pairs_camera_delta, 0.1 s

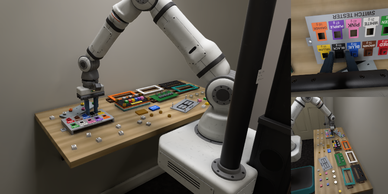R -243 65 1059, -3 93 37, -79 20 -58, 28. Camera 498, 3 -93 -37

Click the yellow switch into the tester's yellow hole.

position x=-5 y=-17 z=+1 rotation rx=+0.1 ry=+1.1 rz=+0.7
